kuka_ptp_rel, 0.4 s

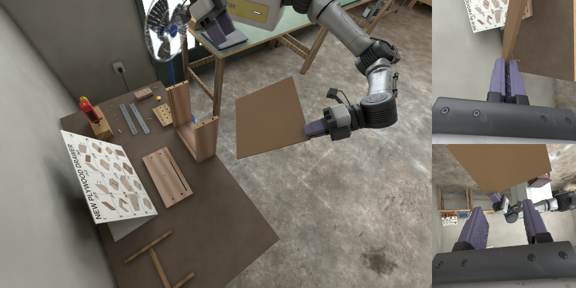R joints 127 15 -118 89 -26 44 137, 521 77 1387, 0 65 -76, -100 0 0, 50. L joints 60 63 -50 77 122 -67 25, 605 409 1229, 38 -75 -55, -18 52 -83, 4. Torso joints 502. Base. Camera 1050 284 1700, -50 -19 -85, -43 90 5

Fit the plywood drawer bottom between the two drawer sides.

R: PTP_REL {A1 0.04, A2 -0.09, A3 -0.04, A4 0.00, A5 0.17, A6 -0.01, A7 0.41}
L: PTP_REL {A1 4.12, A2 3.96, A3 -6.97, A4 5.28, A5 3.45, A6 -6.48, A7 35.88}
L: GRIP(0.0)
